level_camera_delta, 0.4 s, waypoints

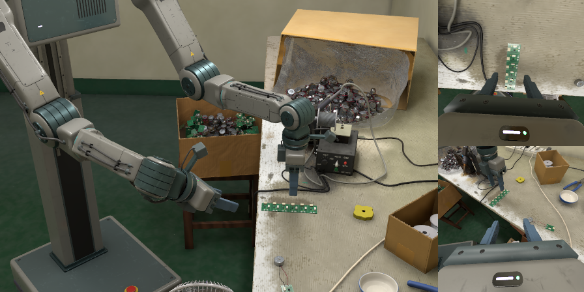R -3 727 1035, 65 60 46, 58 0 -82, 53. L 182 827 1244, 0 100 0, -11 0 -99, 56. Camera 1654, -1 49 87, 100 2 0

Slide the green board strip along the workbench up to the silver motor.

R500556500 L500557500
